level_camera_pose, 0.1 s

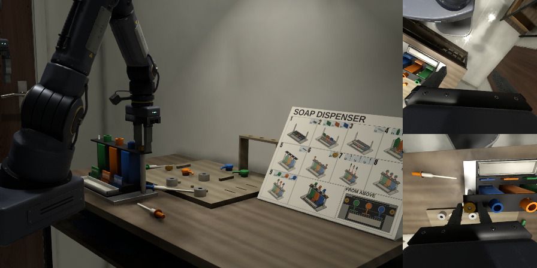R -169 258 1348, 0 100 0, -68 0 73, 35. L -641 68 1445, 0 100 0, -93 0 37, 110. Base. Camera 1192, 0 16 99, 100 0 0
R458565587500600500432500573035 L340517611500600500407500537110 B500500500

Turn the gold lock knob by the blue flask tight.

R458564587500600500406500535035
